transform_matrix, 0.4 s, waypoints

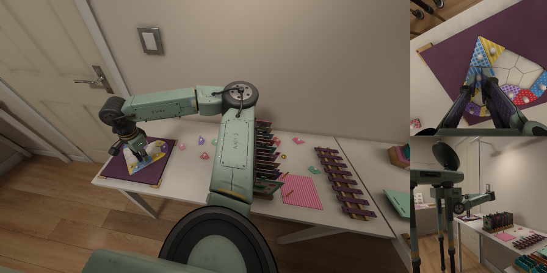R 511 332 40, 0 0 -100, 40 92 0, 10. Base. Head 10 48. Camera 234 14 539, 66 12 -74, 17 -98 0
matrix: -0.915 0.402 0.002 0.511 0.402 0.915 -0.004 0.332 -0.003 -0.003 -1.000 0.040; gripper: 0.010
base: 0.000 0.000 0.000
head: 0.175 0.836

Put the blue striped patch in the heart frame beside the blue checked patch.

matrix: -0.914 0.406 0.002 0.510 0.406 0.914 -0.004 0.329 -0.004 -0.003 -1.000 0.033; gripper: 0.006
